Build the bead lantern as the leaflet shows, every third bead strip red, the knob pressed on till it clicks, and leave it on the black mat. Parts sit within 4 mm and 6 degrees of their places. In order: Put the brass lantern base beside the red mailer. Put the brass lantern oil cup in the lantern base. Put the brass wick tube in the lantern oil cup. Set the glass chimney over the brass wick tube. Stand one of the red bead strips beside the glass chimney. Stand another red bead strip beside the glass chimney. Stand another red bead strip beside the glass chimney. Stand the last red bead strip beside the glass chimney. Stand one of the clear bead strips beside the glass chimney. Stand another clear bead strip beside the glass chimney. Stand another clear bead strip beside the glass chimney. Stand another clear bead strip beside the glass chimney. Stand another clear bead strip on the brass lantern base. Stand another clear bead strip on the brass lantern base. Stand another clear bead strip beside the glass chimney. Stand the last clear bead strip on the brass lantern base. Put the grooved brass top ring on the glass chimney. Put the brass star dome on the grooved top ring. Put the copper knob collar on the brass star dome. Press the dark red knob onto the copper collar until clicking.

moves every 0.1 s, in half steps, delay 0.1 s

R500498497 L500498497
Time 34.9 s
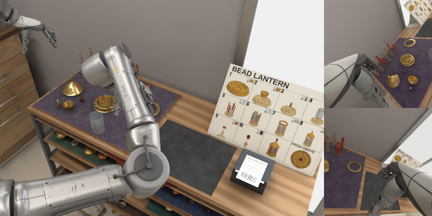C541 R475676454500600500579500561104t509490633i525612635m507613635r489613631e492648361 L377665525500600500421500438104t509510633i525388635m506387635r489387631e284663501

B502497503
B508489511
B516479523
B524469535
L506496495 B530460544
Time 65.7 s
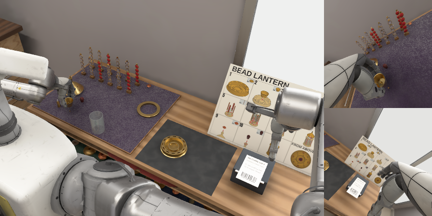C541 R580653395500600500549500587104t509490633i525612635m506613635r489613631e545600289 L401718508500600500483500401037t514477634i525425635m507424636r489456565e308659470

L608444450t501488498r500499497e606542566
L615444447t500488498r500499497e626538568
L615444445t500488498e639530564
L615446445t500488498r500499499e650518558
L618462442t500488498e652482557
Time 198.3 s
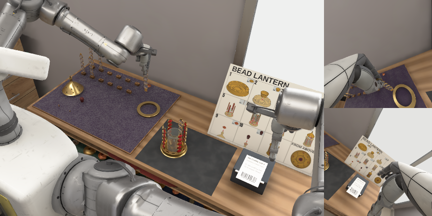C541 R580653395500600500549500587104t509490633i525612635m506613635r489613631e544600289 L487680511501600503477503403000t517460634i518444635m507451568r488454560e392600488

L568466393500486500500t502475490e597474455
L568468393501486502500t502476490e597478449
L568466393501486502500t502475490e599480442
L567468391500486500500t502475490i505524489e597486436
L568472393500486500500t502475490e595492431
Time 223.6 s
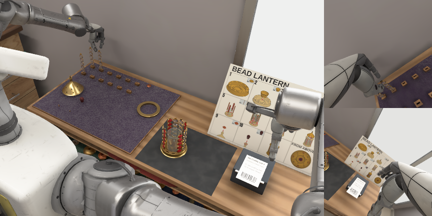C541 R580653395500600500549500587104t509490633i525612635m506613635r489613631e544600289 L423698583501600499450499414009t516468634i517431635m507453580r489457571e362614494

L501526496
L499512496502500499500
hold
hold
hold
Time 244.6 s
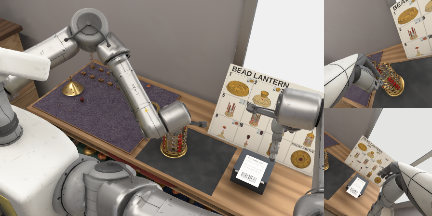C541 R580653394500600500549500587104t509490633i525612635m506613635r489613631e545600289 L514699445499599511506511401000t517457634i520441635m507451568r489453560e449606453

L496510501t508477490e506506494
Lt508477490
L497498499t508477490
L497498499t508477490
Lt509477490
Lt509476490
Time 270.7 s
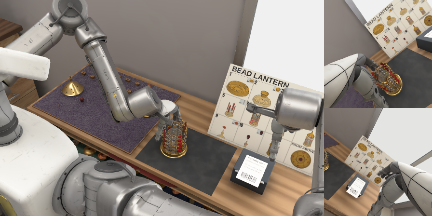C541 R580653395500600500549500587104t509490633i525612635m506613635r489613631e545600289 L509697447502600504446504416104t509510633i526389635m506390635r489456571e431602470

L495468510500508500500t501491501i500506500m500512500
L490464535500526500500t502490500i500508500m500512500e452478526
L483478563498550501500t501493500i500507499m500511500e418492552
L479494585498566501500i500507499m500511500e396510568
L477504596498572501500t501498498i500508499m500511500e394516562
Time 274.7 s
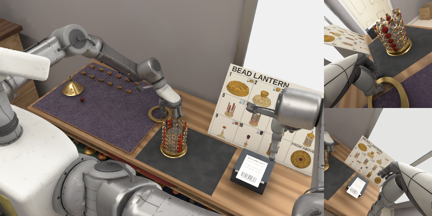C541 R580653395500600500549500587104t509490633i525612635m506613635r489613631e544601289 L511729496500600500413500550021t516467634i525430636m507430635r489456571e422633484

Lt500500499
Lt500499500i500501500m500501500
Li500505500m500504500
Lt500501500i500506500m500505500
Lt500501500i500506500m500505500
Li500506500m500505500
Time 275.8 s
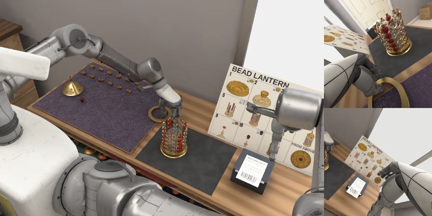C541 R580653395500600500549500587104t509490633i525612635m506613635r489613631e544600289 L511729495500600500413500550012t515469635i526441636m507441636r489456571e422632484

Lt502477493i498510496m499507495r500500497
Lt504467487i496515494m499512492
Lt504468487i496516493m499513492r500500497
Lt503468487i496517492m499514492r500500497
Lt503469487r500500497
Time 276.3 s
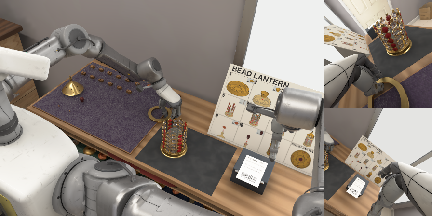C541 R580653395500600500549500587104t509490633i525612635m506613635r489613631e544600289 L511729496500600500413500550007t516466634i525442636m507442635r489456568e422632484

L497494499t503469487i494516493r500500497
L497488499t504468487r500499497
L499474496t504468487r500499497e494494502
L499458492500498500500t504468487m496515492r500499497e491480503
L504430480501490502500t504468487
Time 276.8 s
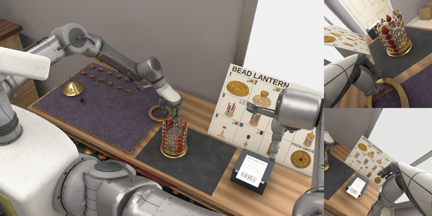C541 R580653395500600500549500587104t509490633i525612635m506613635r489613631e544600289 L511727495500600500413500550008t516466634i525443636m509442635r489456563e422631484

L512404460501482502500t504468487r500499498
L520388445501476504500t504468487m499513493
L522384440501474504500t504468487r500498499
L526392431502470506500t504468487
L528410419502466506500t504468487i497517493m503511494
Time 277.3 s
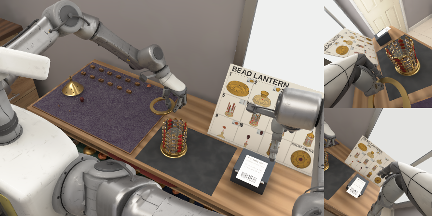C541 R580653394500600500549500587104t509490633i525612635m506613635r489613631e544600289 L515705485498600501407498535007t516466634i524443636m503444634r489454560e421608480

L536438404501458508500t503468487m503511494
L542466391501452508500t503468487
L537496401501456508500t503468487m499513493
L525518429502466506500t503468487i496516493
L512526460501480504500t503468487
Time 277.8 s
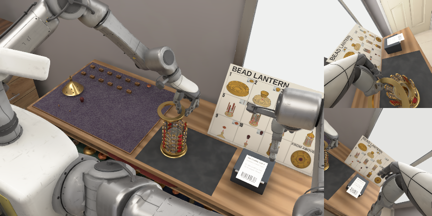C541 R580653394500600500549500587104t509490633i525612635m506613635r489613631e544600289 L524692462492600500400492500007t516466634i525443636m507443635r489453560e434586457

L501522485t503468487
L499512496t503467487
Lt503467487
Lt503467486
Lt503467486i497515493
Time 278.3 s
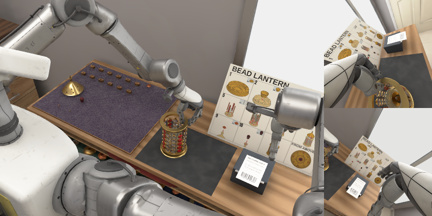C541 R580653395500600500549500587104t509490633i525612635m506613635r489613631e545600289 L526697457490600499401490491007t516467634i524444636m510443635r489453560e440586452

Lt503467486
Lt503467486
Lt503467486
Lt503467486
Lt503467487
L499504498t503467487
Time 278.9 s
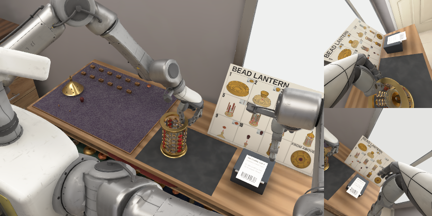C541 R580653395500600500549500587104t509490633i525612635m506613635r489613631e544600289 L527697457490600499401490491007t516467634i524444636m510443635r489453560e440586452

L504514499496500501500t503467487m496514493
L501518497t503467486
L496512499t503467486
L495504497t503467486m497513493
L499500496t503467486
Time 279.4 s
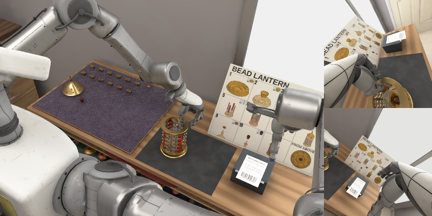C541 R580653395500600500549500587104t509490633i525612635m506613635r489613631e544600289 L527700456490599497401489491007t516467634i523443636m508443635r489453560e441589453

L501500497t503467486
L503498501t503468487m500512494
L499498504t502468487
L495498504t502468487
L492500501t502468486
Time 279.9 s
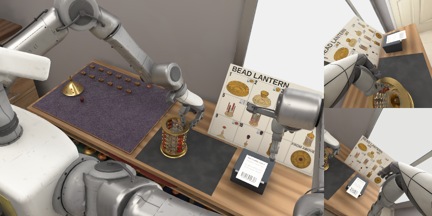C541 R580653395500600500549500587104t509490633i525612635m506613635r489613631e544600289 L528701457490599498401490491007t516466634i523443636m506443635r489453560e441590453

L494502496t502468486m499513493
L497502497t502468486
L499502496t501468487
L497502499t501468487
Lt501468487
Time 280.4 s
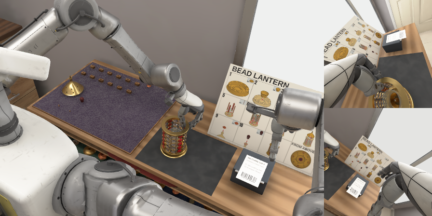C541 R580653395500600500549500587104t509490633i525612635m506613635r489613631e544600289 L528701457490599498401490491007t516466634i523443636m507443635r489453560e441591453

Lt501468487
Lt501468487
Lt500472490i499515494m499511495
Lt500486496i500506498m499505498
Lt500500499i499500500m500499500
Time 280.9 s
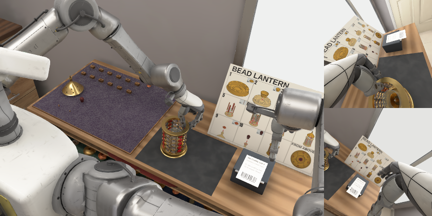C541 R580653395500600500549500587104t509490633i525612635m506613635r489613631e545600289 L528701457490599498401490491007t516466634i524443636m507443635r489453560e441591453

Lt500500499i498499500
Li499498500
Lt500499500m500499500
Lt500501500i499498500m500498500
Lt499504500i499494500m500493500r500501502
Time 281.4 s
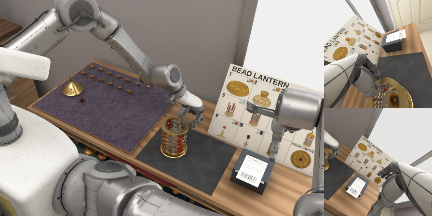C541 R580653395500600500549500587104t509490633i525612635m506613635r489613631e545600289 L528702456490599498401489491012t515469634i524441636m507440635r489453560e441591453

Li500490500m500490500r500502505
Lt500501500i502492500m500493500r500501506
Lt500498500r500501506
L497484499t501497500r500501505
L497464499t501496500r500502504
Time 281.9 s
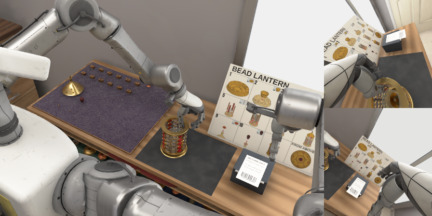C541 R580653395500600500549500587104t509490633i525612635m506613635r489613631e544600289 L528702456490599498401489491023t515471634i525431636m507431635r489455567e441591453

L497456499r500501503
L496462499
L496478499r500500501
hold
hold
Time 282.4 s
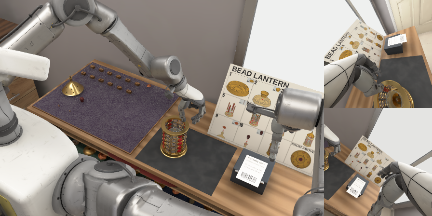C541 R580653394500600500549500587104t509490633i525612635m506613635r489613631e544600289 L527694456490599498401490491020t516467634i525431636m507431635r489456571e440585450

hold
hold
L487486504t500501500i501499499m500499500
L471476516t499504500i501496499m500495500
L439480537t499505500i500495500
L409492555501500497500
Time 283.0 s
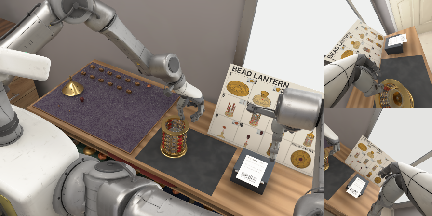C541 R580653394500600500549500587104t509490633i525612635m506613635r489613631e544600289 L525692458490599498401490491022t515469634i526430635m507430635r489456571e437583451

L390498568
L387500571499500498500
L387502571499500498500
L388506569
L388506570500500500500
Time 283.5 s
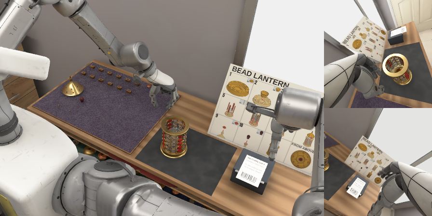C541 R580653395500600500549500587104t509490633i525612635m506613635r489613631e544600289 L500691474492600498401492491030t515472634i525426636m507427635r489456571e413580470

L387506571499500498500
L385508572
L385508572499500498500
L388508570
L388508569502500499500
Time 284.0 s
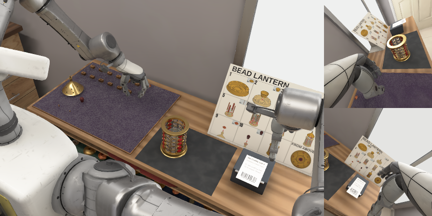C541 R580653395500600500549500587104t509490633i525612635m506613635r489613631e544600289 L472693493495600499401495491030t515472634i525426636m507427635r489456571e384584482

L388506570502500499500
L388506570499500498500e401530507
L388508570499500498500e404534504
L387508571e410536500
L388508570499500498500e411542498
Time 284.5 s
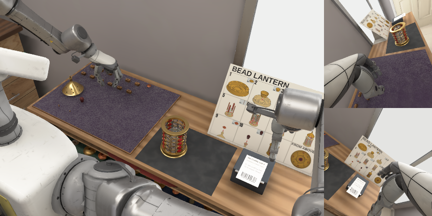C541 R580653395500600500549500587104t509490633i525612635m506613635r489613631e544601289 L444695511497600499400497491030t515472634i525426636m507427635r489456571e357591484

L388508570499500498500e406556495
L387508571e407568493
L387508571502500499500e415572490
L388508570501500497500e425572489
L395508566e442562490
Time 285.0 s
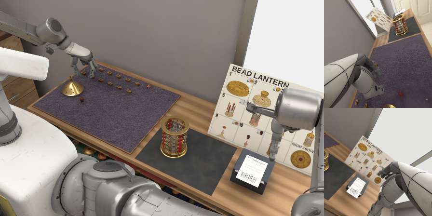C541 R580653395500600500549500587104t509490633i525612635m506613635r489613631e544601289 L415698529499600500400499491030t515472634i525426636m507426635r489456571e332605482

L413512554499498498500
L439516537
L467518521
L488516508
L498510501
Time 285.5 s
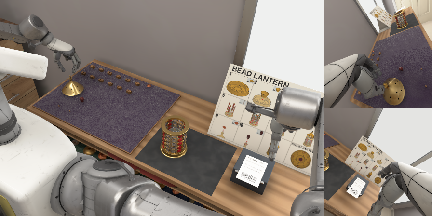C541 R579653395500600500549500587104t509490633i525612635m506613635r489613631e545600289 L396701541500600499400500491030t515472634i525426636m507426635r489456571e323616480

hold
hold
hold
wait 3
L501498497
hold
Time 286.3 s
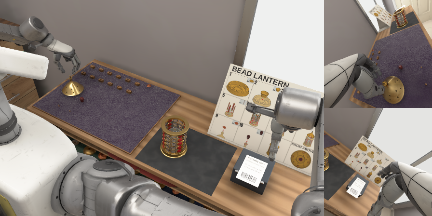C541 R580653395500600500549500587104t509490633i525612635m506613635r489613631e545600289 L396703542500600500400500491030t515472634i525426636m507426635r489456571e323616481

hold
hold
L501512496
L504528494
L503540495
L501542497
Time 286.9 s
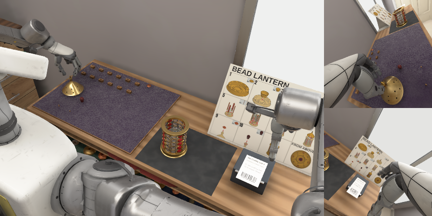C541 R580653395500600500549500587104t509490633i525612635m506613635r489613631e544600289 L397707541500600500400500491030t515472634i525426636m507426635r489456571e324618481

L497536499
L497526499
L499512498
hold
hold
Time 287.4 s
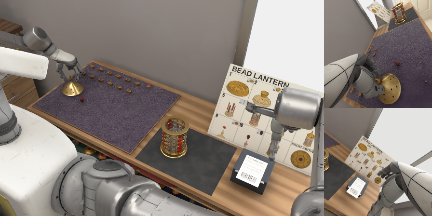C541 R579653395500600500549500587104t509490633i525612635m506613635r489613631e544600289 L397714541500600500400500491030t515472634i525426636m507426635r489456571e325622483

hold
Lt500499500i500502500m500502500
Lt501495500i500506500m500505500
hold
Li500506500m500505500
Lt500497500i500506500m500505500
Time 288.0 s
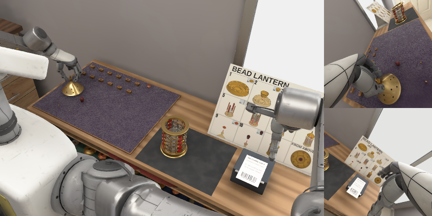C541 R580653395500600500549500587104t509490633i525612635m506613635r489613631e544600289 L397714541500600500400500491021t516468634i525432636m507431635r489456571e325622483

Lt500497500i500506500m500505500
Lt501497501i500506500m500505500
Lt501496501i500506500m500505500
Lt501496500i500506500m500505500
Lt500499500i500506500m500505500
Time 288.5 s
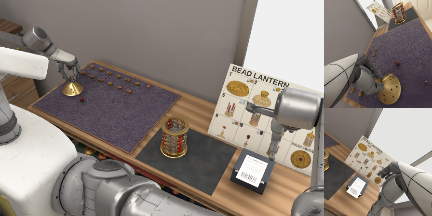C541 R580653395500600500549500587104t509490633i525612635m506613635r489613631e544600289 L397714541500600500400500491009t516465635i525441636m507438636r489456571e325622483

Lt501492497i500503498m500503498r500500499
Lt502485495i499505497m500505496r500500497
Lt502479493i498505496m499507495
Lt501488496i499503498m499506497r500500497
Lt501489497m499507497r500500497
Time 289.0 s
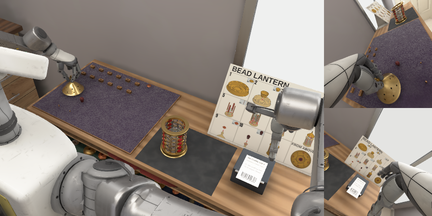C541 R580653395500600500549500587104t509490633i525612635m506613635r489613631e544600289 L397714541500600500400500491004t517461634i525443635m506438635r489456569e325622483

L499492498t500490497i499505499r500500497
L499484498t500490497r500500497
L506470494t500490497r500499497
L516456486t500490497i499504498r500499497
L548446465t500490497m500508497r500499497
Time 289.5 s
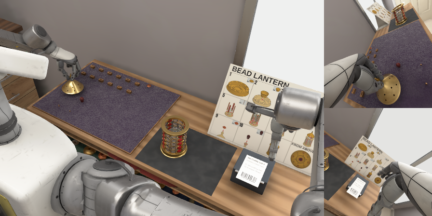C541 R579653395500600500549500587104t509490633i525612635m506613635r489613631e544600289 L398710540500600500400500491004t517461634i526444635m506438635r489456564e324620482

L576446443t500488496m500509496
L598454426t500487496i498505498r500499498
L605462421t500485495i498506498m500510495
L607466421t500485495r500498499
L607468421t500485495e568450515
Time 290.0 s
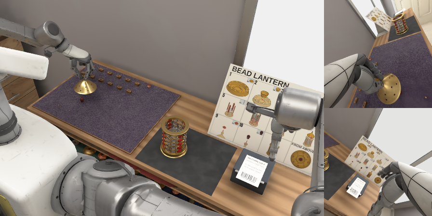C541 R580653395500600500549500587104t509490633i525612635m506613635r489613631e545600289 L419699525500600500400500490003t517461634i525444635m506439635r489454561e329610483

L605468421t500485495
L605466421t500485495m500511495
L606466419t500485495
L604468419t499485495
L605468421t499485495
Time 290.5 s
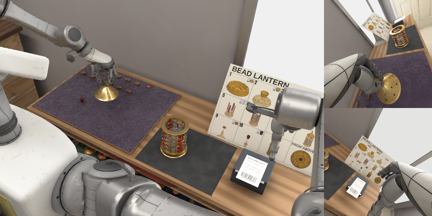C541 R580653395500600500549500587104t509490633i525612635m506613635r489613631e544600289 L447692505500600500400500490003t517461634i525444635m507438635r489453560e349596485

L605468421t499485495
L605468421t499485495
L604468419t499485495
L605468421t499485495
L603468422t499485495i499505498
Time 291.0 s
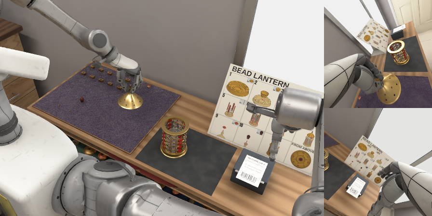C541 R580653395500600500549500587104t509490633i525612635m506613635r489613631e544600289 L474684485499600500400499491003t517461634i525444635m507438635r489453560e378582481

L605474421t499485495m499511494
L605480421t499485495
L605490421t499485495
L600496425t498486495
L584502436t498486495
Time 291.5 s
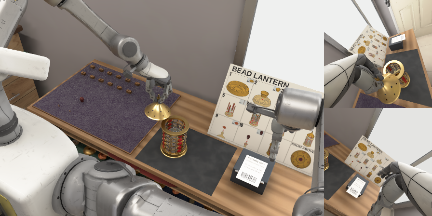C541 R580653395500600500549500587104t509490633i525612635m506613635r489613631e544600289 L502680465499600500400499491003t517461634i526445635m506439635r489453560e407574468

L563502450t498486495
L540502468t498486495
L522500482t498486495
L508498493t498486495m500511494
Lt498486495
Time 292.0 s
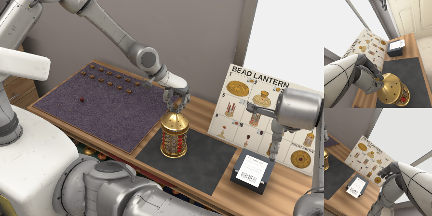C541 R580653395500600500549500587104t509490633i525612635m506613635r489613631e545600289 L515681456500600500400500491003t517461634i526445635m506439635r489453560e422575459

Lt498486495
Lt497486495
Lt497486495
Lt497486495
Lt497486495
L497498499t497486495
Lt497486495
Lt497486495m500512494
L496498499t497486495
Lt496486495i499504498
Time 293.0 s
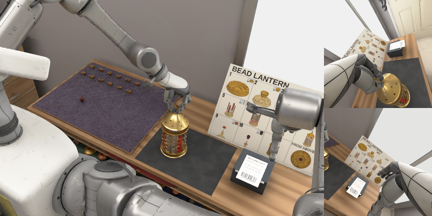C541 R580653395500600500549500587104t509490633i525612635m506613635r489613631e544600289 L515681455500600500400500491003t517461634i526445635m506439635r489453560e422575458

Lt496486495
L496496499t496486495i499503499
Lt496486495
Lt496486495
L497502499501500497500t496486495
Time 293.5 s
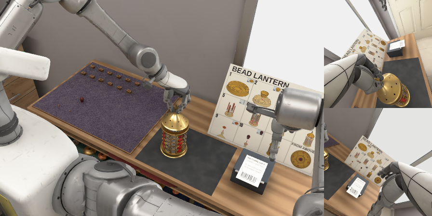C541 R580653395500600500549500587104t509490633i525612635m506613635r489613631e544600289 L515681455500600500400500491003t517461634i526445635m506439635r489453560e422575458

L496512499504500494500t496486495
L496520499504500494500t496486495
L496522499t496486495
L497516499t496486495
Lt495486495
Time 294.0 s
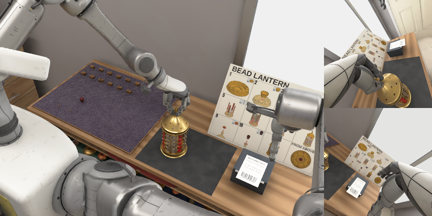C541 R580653395500600500549500587104t509490633i525612635m506613635r489613631e544600289 L515685456503600502400503491003t517461634i526445635m506439635r489453560e423577460

L497500499t495486495
Lt495486495
Lt495486495
L496500499t497493498i499502499m500506497
Lt500501500i500501500m500501500
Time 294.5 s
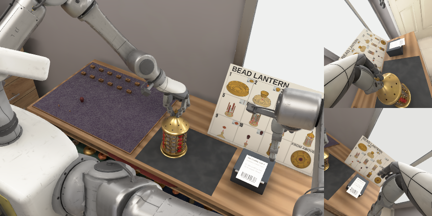C541 R580653395500600500549500587104t509490633i525612635m506613635r489613631e544600289 L515686455503600502400503491003t517461634i526445635m506439635r489453560e424577460

Li500499500m500499500
hold
Lt500500499i500498500m500499500
Lt500501500i500498500m500499500
Lt499505500i500494500m500495500
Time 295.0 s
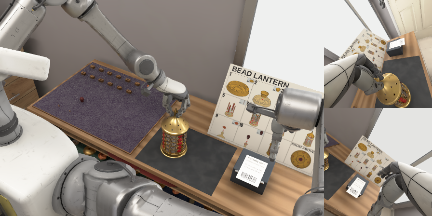C541 R580653395500600500549500587104t509490633i525612635m506613635r489613631e545600289 L515686455503600502400503491007t516463634i526443635m506437635r489453560e424577460

Lt499509500i500486500m500491499r500502505
Li500486500m500492500
Lt499503500i500491500m500496500r500501506
Lr500501506
Lr500501505
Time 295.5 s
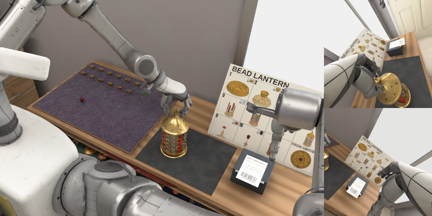C541 R580653395500600500549500587104t509490633i525612635m506613635r489613631e545600289 L515686455503600502400503491027t515471634i526428635m506428635r489455566e424577460

L497488499r500501504
L497470499r500501502
L497454499
L497446499
L497452499
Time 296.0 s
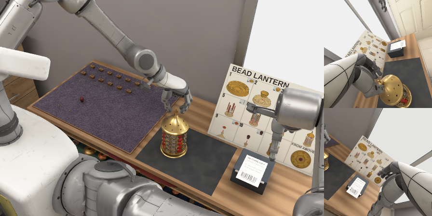C541 R580653395500600500549500587104t509490633i525612635m506613635r489613631e544600289 L515680456503600502400503491026t515470634i526428635m506428635r489457571e422574458

L497464499
L496480499
hold
hold
L497498499
hold
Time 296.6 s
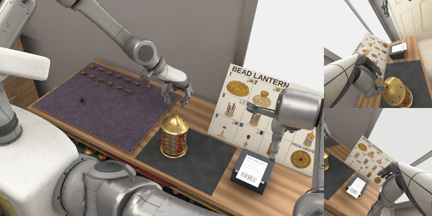C541 R580653395500600500549500587104t509490633i525612635m506613635r489613631e545600289 L515674455503600502400503491026t515470634i526428635m506428635r489457571e419570456

hold
Lt500501500i500498501m500501500
Lt498509502i498488503m500508496
Lt496523502i497476503m499520476
Lt495532500i494470500m500522458
Lt495529498i494473497m501515458
Lt497519497i494483496m501504471
